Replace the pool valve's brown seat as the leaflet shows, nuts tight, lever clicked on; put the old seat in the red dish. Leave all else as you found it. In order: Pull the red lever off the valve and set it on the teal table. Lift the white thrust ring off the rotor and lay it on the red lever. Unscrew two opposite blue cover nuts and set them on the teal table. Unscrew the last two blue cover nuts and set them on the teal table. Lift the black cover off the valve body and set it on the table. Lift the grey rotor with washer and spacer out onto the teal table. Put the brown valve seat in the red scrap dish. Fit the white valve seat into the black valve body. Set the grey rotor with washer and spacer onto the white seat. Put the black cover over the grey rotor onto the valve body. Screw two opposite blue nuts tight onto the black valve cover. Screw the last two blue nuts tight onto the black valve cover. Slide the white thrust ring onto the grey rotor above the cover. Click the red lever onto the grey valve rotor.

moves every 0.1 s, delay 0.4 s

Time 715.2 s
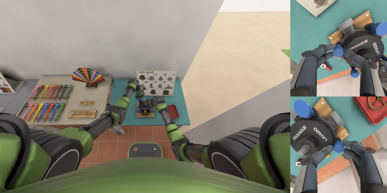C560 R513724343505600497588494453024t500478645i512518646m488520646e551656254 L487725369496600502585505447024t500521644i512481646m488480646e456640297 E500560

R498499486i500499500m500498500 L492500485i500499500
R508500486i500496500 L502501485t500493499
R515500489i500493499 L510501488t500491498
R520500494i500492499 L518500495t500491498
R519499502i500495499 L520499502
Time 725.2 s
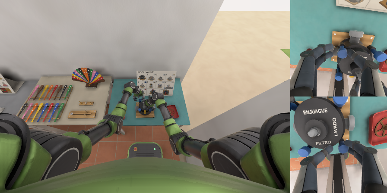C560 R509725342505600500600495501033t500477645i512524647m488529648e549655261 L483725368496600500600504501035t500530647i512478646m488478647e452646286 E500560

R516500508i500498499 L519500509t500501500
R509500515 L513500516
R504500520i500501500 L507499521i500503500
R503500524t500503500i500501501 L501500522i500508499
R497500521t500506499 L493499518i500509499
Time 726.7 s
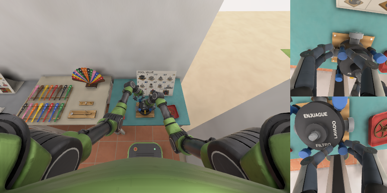C560 R509725344505600499600495501033t500477645i512522647m488530648e549655262 L483725370496600501600504501033t500528646i512478646m488479646e452646288 E500560

R520500499m500501500 L520500500t500495499
R516500508i500498500 L519500509t500501500
R509500515i500500501 L513500515
R504500520 L507499521
R503500524i500501500 L501499522i500507499
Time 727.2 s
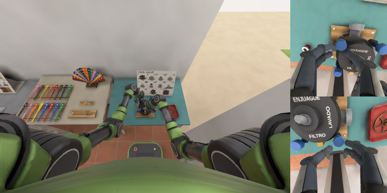C560 R514725339505600499600495501028t500477645i512523646m488520646e551656257 L487725365496600500600504501027t500521645i512478646m488478647e453649282 E500560

R497500521t500506499 L494499519t500501500i500509498
R490501514t500509499 L487499514i500508499
R483500505t500509499 L482499506i500502500m500506498
R479499498t500504499 L479499498i500499500m500506498
R482498489t500499500 L484498489m500502499
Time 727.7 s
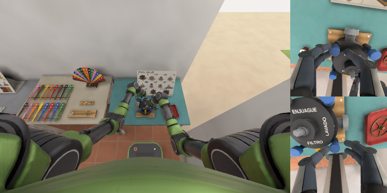C560 R516725345504600499600496501035t500470646i512522647m488522646e551655262 L490725371495600499600505501032t500523645i512475647m488473648e456645289 E500560

R487499482 L491498482
R493499477 L496499478m500499500
R499500475m500492499 L498500474t500496499
R507499480t500499500m500490499 L503501477t500493499
R513500484i500496499m500491498 L509501484t500491498
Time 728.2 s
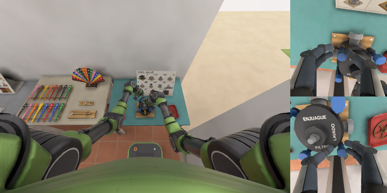C560 R510725345505600499600495501030t500478645i512523647m488528647e549654264 L483725371496600500600504501030t500525646i512478646m488479646e452645289 E500560

R518500491i500493499m500497499 L516500493t500491498
R521500500i500494499m500501500 L520500500t500495499
R516500509i500498500 L519500509t500501500
R509500516 L514500515
R504500520i500501500 L507499521t500503501
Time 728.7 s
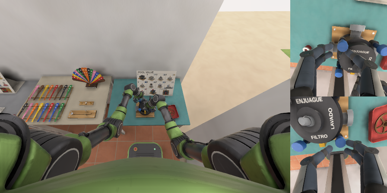C560 R512725339505600500600495501029t500477645i512525647m488520646e550656257 L485725365496600500600504501029t500523645i512478646m488478646e452649282 E500560

R503500523 L501499522i500507499
R497500520t500507499 L493499519i500509499
R490500513t500509498 L487498514i500508499m500504500
R483500505t500509498 L482499506i500502500
R479499498t500504499 L479499498i500499500m500506500
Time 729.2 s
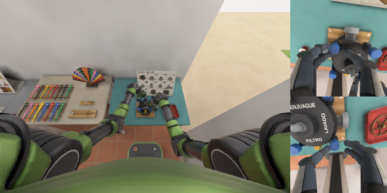C560 R516725343504600499600496501035t500470646i512522647m488522646e552656260 L490725369495600499600505501033t500523645i512471647m488476646e455646288 E500560

R481499489t500499500 L484499489m500502500
R487499482 L491498482
R493499477 L496499478m500499500
R499499476m500492499 L498500474t500496499
R507499480t500499501m500490498 L503501477t500493498
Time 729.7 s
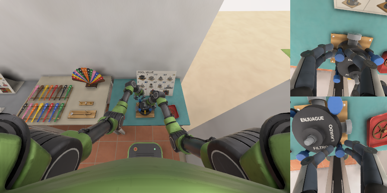C560 R511725346505600499600495501027t500479645i512522647m488523647e549654264 L484725372496600500600504501028t500524646i512479646m488478647e453644290 E500560

R512500485m500491498 L509500485t500491498
R510500498i500493498m500497499 L511500500t500491498
R504500511i500494499m500501500 L510499512
R501500514i500498500 L507500514t500500501
Lt500502501
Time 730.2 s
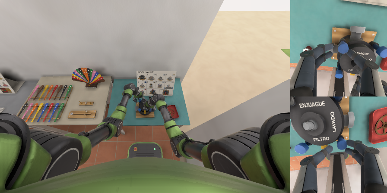C560 R510725339505600500600495501032t500477645i512528648m488522647e549656258 L483725365496600500600504501032t500527646i512478647m488478647e451648282 E500560

R500500504 Lt500503501
hold
L500498498t500501500
hold
hold
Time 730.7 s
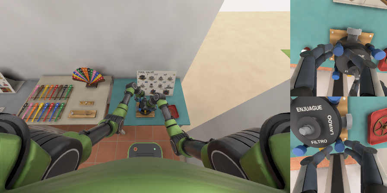C560 R512725342505600499600495501029t500476646i512522647m488522646e550655260 L487725368496600500600504501028t500522646i512478647m488478647e453646286 E500560

hold
hold
R500500500 L500500500
R500500501 L500500500
L500500500
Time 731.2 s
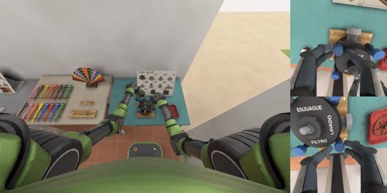C560 R512725343505600499600495501029t500476646i512522647m488522646e550655261 L487725369496600500600504501029t500524646i512478647m488478647e454646287 E500560

hold
hold
hold
R493499499 L492500499
R488499497 L486500498
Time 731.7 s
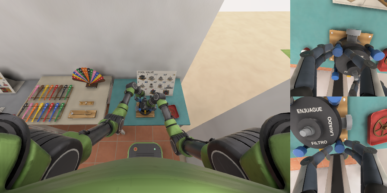C560 R512725343505600499600495501029t500476646i512522647m488522646e550655261 L487725369496600500600504501029t500524646i512478647m488478647e454646287 E500560

R489499491 L484500492
R495500486m500498500 L489499486
R504500484 L498500484t500496499
R512500486m500494499 L508500486t500493499
R518500490i500495499m500497500 L516500492t500492498
R521499498i500495499m500499500 L521499499
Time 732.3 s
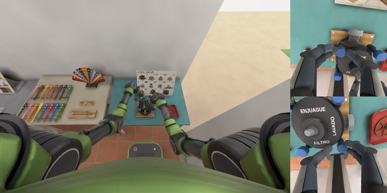C560 R510725343505600500600495501032t500476646i512524647m488527647e549655261 L484725369496600500600504501032t500527646i512478647m488478647e452646286 E500560

R516500508i500498500 L519500508t500499500
R509500515i500500499m500501500 L513500516t500502501
R504500521i500501500 L507500521
R503500525t500504499 L501499522i500508499
R498500523t500507498 L494499519i500510499
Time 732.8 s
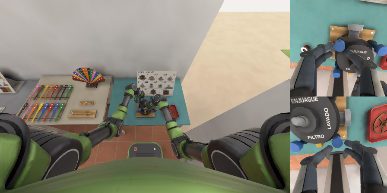C560 R515725339505600500600495501029t500476646i512522647m488522647e552656257 L488726365496600500600504501027t500522645i512478647m488478647e454648284 E500560

R490500515t500510498 L487499515i500508499
R483500505t500509498 L482499507i500502499m500508498
R479499497t500503500 L479499498i500499500m500507498
R481498488t500499500 L484498488i500497500m500502499
R487498482t500497501 L491498482m500499500
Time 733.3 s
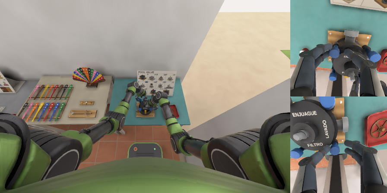C560 R517725346505600499600495501034t500472646i512522647m488523647e551655264 L490726372496600499600504501032t500523646i512477647m488472648e456644292 E500560

R493499477 L496499478
R499500476m500492498 L498500475
R507499480m500489498 L503501477t500494498
R514500483m500489498 L510500483t500491498
R519500490i500495499m500495499 L516500491t500491497
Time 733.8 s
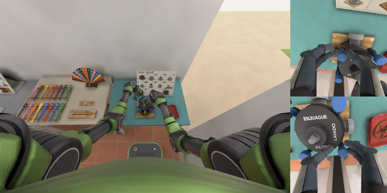C560 R510725345505600500600495501031t500478645i512522647m488530648e549655263 L483725371496600500600504501030t500526646i512478647m488479646e452645289 E500560

R521499499i500495499m500501500 L520499499t500494498
R515500509i500498500 L518500509t500499500
R507500515 L513500517t500502501
R495500514i500501500 L507500521i500504499
R488500513t500503499 L502499522i500508499
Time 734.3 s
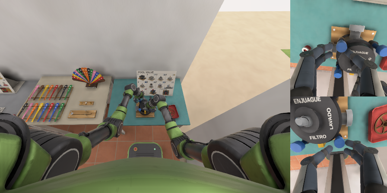C560 R513725339505600499600495501028t500477646i512524647m488520646e551656257 L486725365496600500600504501028t500523645i512477647m488478646e452648283 E500560

R488500507t500506499 L494499519i500509498
R492500502t500505498 L487499517i500509499m500504500
Rt500501499 L481499507i500502499m500508499
Rt500499500 L478499498i500499500m500507499
L484498488m500502499
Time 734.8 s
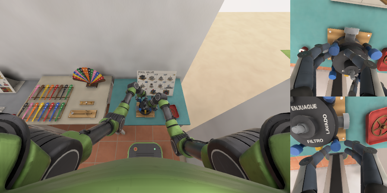C560 R515725343505600499600495501032t500473646i512522647m488522646e551655261 L490726370495600499600505501032t500522645i512472647m488474647e456645290 E500560

L493498483
L505498485m500499500
L514500487
L514500490
Lt500496499
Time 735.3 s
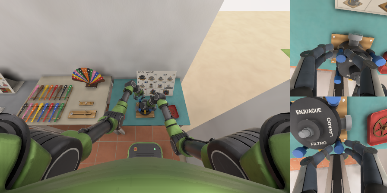C560 R512725342505600499600495501029t500477645i512523647m488522646e550655260 L484726372496600500600504501028t500523645i512479646m488479646e453644290 E500560

Lt500499500
L501500500
hold
hold
Rt500504500i500496500m500496500 Lt500496500i500503500m500503500
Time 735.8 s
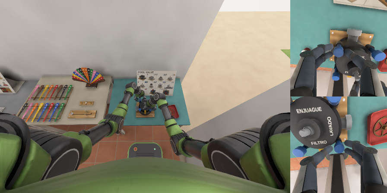C560 R512725343505600499600495501029t500476645i512523647m488522646e550655261 L487726369496600500600504501028t500524645i512478646m488478646e453646287 E500560

Rt500505500i500495500 Lt500495500i500504500m500504500
Ri500495500m500496500 Lt500495500m500504500
Rt500505500i500495500m500501500 Lt500495500i500504500m500499500
Rt500499500i500495500m500501500 Lt500498500i500504500m500499500
Rt500499500i500495500 Lt500500499
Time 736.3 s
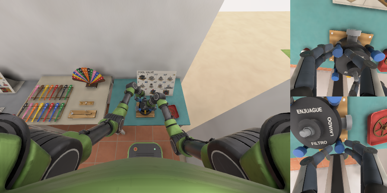C560 R512725343505600499600495501028t500477645i512522647m488522646e550655261 L487726369496600500600504501027t500523645i512479646m488478646e454646287 E500560

Rt500506498i500496499m500496499 Lt500494498m500504499
Rt500517494i500489495m500487496 Lt500483493i500510496m500513496
Rt500518493i500488495m500486496 Lt500478490i500515494m500517494
Rt500519492i500486494m500486495 Lt500480491
R500499499500504500500t500520491i500485494m500485494 L499499499500504500500t500478489i500516493m500517493
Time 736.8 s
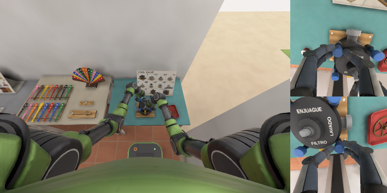C560 R512725343505600499600495501021t500480646i512516647m488521647e550655261 L487726369496600500600504501021t500519645i512483647m488479647e454646287 E500560

R500499499500524500500 L499499498500524500500t500476488i500518492m500520492
R501499500500547500500i500486494 L499499498500546500500t500473486i500520491m500522491
R501499500501564500500t500521491i500485494m500484494 L499498498500564500500
R501499500501570500500t500524488i500482492m500481492 L499498498500570500500
R500499500501556501500t500527486i500481491m500478491 L498498498500556499500
R499499500501535501500 L498498499500536499500
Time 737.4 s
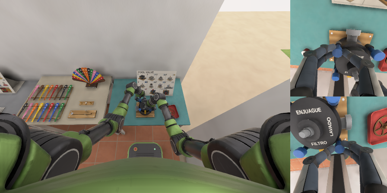C560 R512725343505600499600495496016t500483645i512514646m488518646e550655260 L487726369496600500600504495016t500516644i512485646m488481646e454645288 E500560

L498498499
Ri500484492m500476490
hold
L498498500500502500500
hold
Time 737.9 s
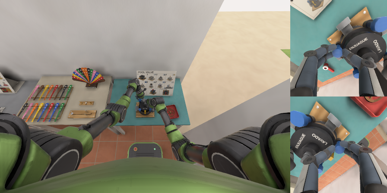C560 R513726344503600496570495429014t500484644i512511645m488519646e551656252 L487726368497600503571504430015t500516644i512486645m488482646e457637301 E500560

hold
Rt500521490i500487494m500478492 L498498500500501500500t500477489i500515494m500518493
R497498497500500500500t500509496i500494498m500491497 L498498500500500500500t500490496i500506498m500508498
Rt500499500i500501500m500501500 Lt500501500i500499500m500499500
Rt500498500i500502500m500502500 Lt500502500i500498500m500498500
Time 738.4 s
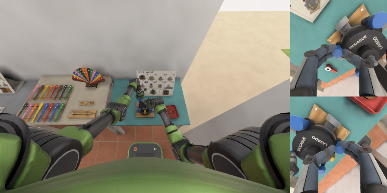C560 R513726344503600496567495426014t500485644i512511645m488520646e551656252 L487726368497600503567504426015t500516644i512487645m488481646e458636302 E500560

R497499497t500497500i500503500m500502500 Lt500502500i500496500m500497500
Rt500497500i500504500m500503500 L498498498t500503500i500495500m500496500
R498495497t500489501i500515500m500510500 L498494498t500511500i500487501m500490500
R498490498t500481501i500526499m500517500 L498490498t500514500i500487501
R499484499t500483501i500528499m500513500 L499484499t500510500i500489501
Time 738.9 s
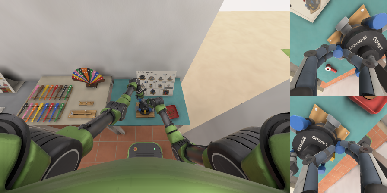C560 R513725343503600496567495426018t500483644i512513646m488522647e551656251 L487726368497600503567504426019t500519645i512486645m488480646e458635302 E500560

R501479499500499500500i500514500 L499480498500497500500t500504500
R510474500500492500500t500495500i500503500 L496479497501483500500
R522471501501485501500i500497501 L490480493501468500500i500498500
R541475504501477501500 L472489484502462499500
R558482505501472502500 L454500474503465498500
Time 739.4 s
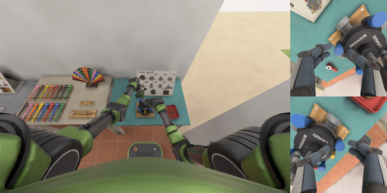C560 R513723343503600496567495426053t500466645i512536646m488536647e552656251 L487724369497600503567504426043t500532645i512472646m488470646e458637301 E500560

R570488507501468502500i500499500 L443516468504471497500
R574491508501467502500 L439528466504475498500
R576492509501467501500 L441538467504477498500
R575493509501468501500 L442544468504479499500
R567494508501471501500 L443547469505479499500
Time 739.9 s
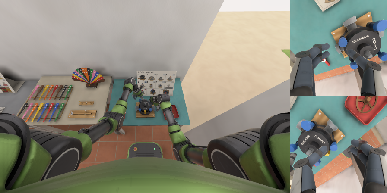C560 R522714344503600497580496440060t500461645i512539647m488538647e553657250 L480718365497600504588505452046t500532645i512469646m488469646e452646288 E500560

R554495506501477501500 L445547470505480499500
R535496503500485501500 L452541473504482499500
R518497501500492500500 L461533477503486499500
L475521485502491500500
hold
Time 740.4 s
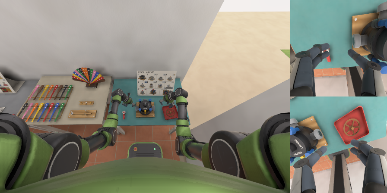C560 R551711348501600499598499479060t500461645i512538647m488538647e556656259 L458732354498600508598503482046t500532645i512469646m488469646e444654269 E500560

R500500499 L495504497
hold
hold
hold
hold
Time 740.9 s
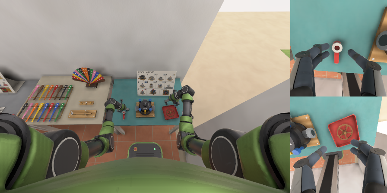C560 R560710349500600500600500492060t500461645i512538647m488538647e559655263 L444744346498599512600502500046t500532645i512469646m488469646e441655261 E500560

hold
L500499498
R500499498
hold
hold
L500499499
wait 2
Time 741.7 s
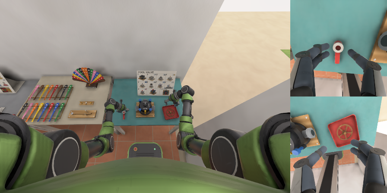C560 R560710349500600500600500492060t500461645i512538647m488538647e559655263 L443744346497599512600503501046t500532645i512469646m488469646e441655260 E500560

L499503498500500499500
L499507498
L499512498
L500515499
L500517499
L500517499
L500512498
L500507499
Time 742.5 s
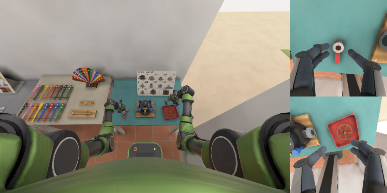C560 R560710349500600500600500492060t500461645i512538647m488538647e559655263 L443746345498599511600502501046t500532645i512469646m488469646e441655261 E500560

L500502499
hold
hold
Lt500496500i500505500m500504500
hold
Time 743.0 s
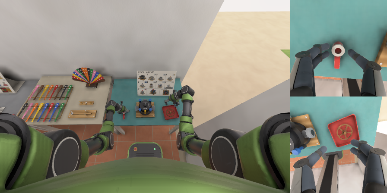C560 R560710349500600500600500492060t500461645i512538647m488538647e559655263 L443752345498599511600502501046t500532645i512469646m488469646e440655264 E500560

Lt500496500i500505500m500504500
Lt500496500i500505500m500504500
Lt500496500i500505500m500504500
Lt500496500i500505500m500504500
Lt500496500i500505500m500504500
Lt500496500i500505500m500504500
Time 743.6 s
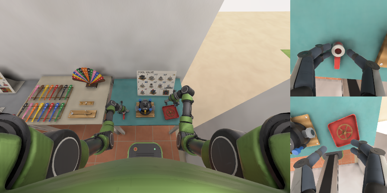C560 R560710349500600500600500492060t500461645i512538647m488538647e559655263 L443752345498599511600502501038t500528645i512474646m488473646e440655264 E500560

Lt500501500i500500501m500504500
Li500499500m500504500
Lm500504500
Li500500499m500504500
Lm500504500
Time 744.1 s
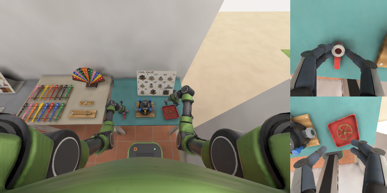C560 R560710349500600500600500492060t500461645i512538647m488538647e559655263 L443752345498599512600502501028t500524645i512479647m488479646e440655264 E500560

Lt500497499i500503499m500501499
Lt500493499i500506499m500503499
Lt500493498m500503498
L500496499t500493498i500506498m500504498
L500491499t500493498i500508498m500506498
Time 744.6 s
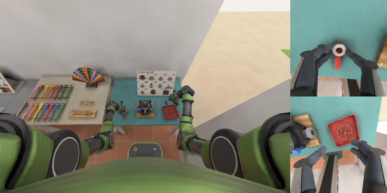C560 R560710349500600500600500492060t500461645i512538647m488538647e559655263 L443752345498599512600502501028t500526645i512479646m488483646e440655264 E500560

L504482500t500492497i500509497m500507498
L510472501499500500500t500491497
L523463503t500490497i500510497m500507498
L538456506498500500500
R500499499 L550453509497500500500
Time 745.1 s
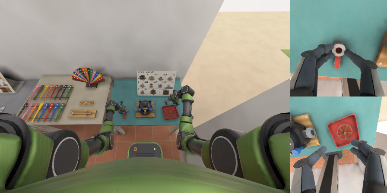C560 R560710349500600500600500492060t500461645i512538647m488538647e559655263 L443751345498599512600502501024t500523645i512480646m488484645e441655264 E500560

L558452509t500489497i500511497m500508498
L560452510497500499500t500487496i500513496m500509497
L561452510497500499500m500510497
L562452510497500499500t500486495i500514495
L562453510497500499500
